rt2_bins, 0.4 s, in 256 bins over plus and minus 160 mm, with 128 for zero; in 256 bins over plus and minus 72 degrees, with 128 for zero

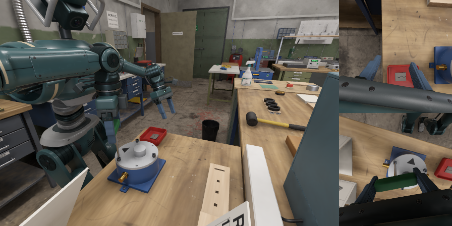R 312 -234 196, -1 0 -100, -29 96 0, 79. L 429 64 132, 37 -17 -91, -41 -91 0, 66. Base. Camera 545 -623 443, -15 90 -40, 99 16 0

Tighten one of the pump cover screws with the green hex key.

0 127 128 120 128 128 163 94 128 128 128 128 128 128 102 128 128 128
